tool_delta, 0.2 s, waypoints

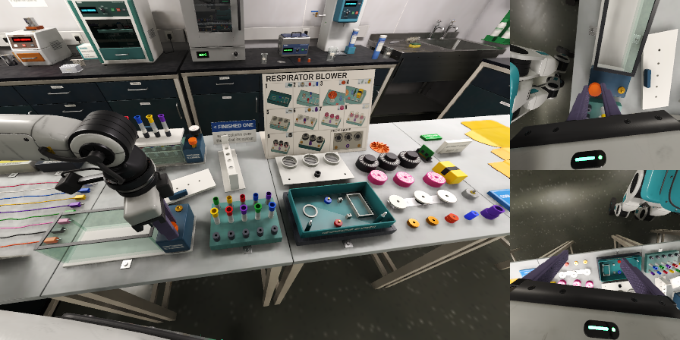R 414 148 106, 0 100 0, -99 0 16, 128. L -202 405 202, 0 100 0, -43 0 90, 28. Base. Head 9 46. Camera 515, 0 71 70, 100 0 0

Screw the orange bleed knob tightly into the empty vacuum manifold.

R500500500 L500500500500500500515 B500500500 E500500
